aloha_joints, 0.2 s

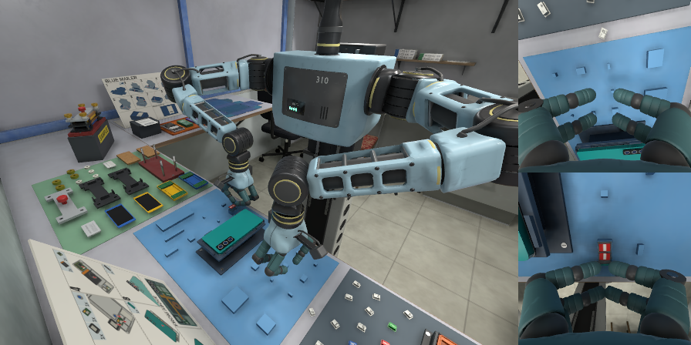R joints 87 38 -116 129 -111 69 4, 312 -102 19, 1 1 -100, 0 -100 -1, 8, tips 19 -12 109, 19 12 109, -19 7 108, -19 -6 108. L joints 94 45 -111 109 -93 72 54, 435 167 66, -1 0 -100, 99 -17 -1, 19, tips 19 18 110, 19 -18 109, -19 -18 109, -19 18 109. Torso joints 712. Base. Camera 725 354 506, -64 -57 -52, -67 74 0
[1.643, 0.794, -1.934, 1.906, -1.620, 1.264, 0.938, 0.17, 0.019, 0.018, 0.110, 0.019, -0.018, 0.109, -0.019, -0.018, 0.109, -0.019, 0.018, 0.109, 1.526, 0.671, -2.032, 2.243, -1.935, 1.213, 0.074, 0.07, 0.019, -0.012, 0.109, 0.019, 0.012, 0.109, -0.019, 0.007, 0.108, -0.019, -0.006, 0.108, 0.712, 0.000, 0.000, 0.000]

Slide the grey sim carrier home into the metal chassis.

[1.632, 0.818, -1.919, 1.944, -1.606, 1.229, 0.972, 0.32, 0.019, 0.026, 0.111, 0.019, -0.027, 0.110, -0.019, -0.027, 0.110, -0.019, 0.027, 0.110, 1.537, 0.674, -2.022, 2.253, -1.920, 1.222, 0.075, 0.00, 0.019, -0.009, 0.107, 0.019, 0.007, 0.106, -0.019, 0.005, 0.106, -0.019, -0.004, 0.106, 0.712, 0.000, 0.000, 0.000]
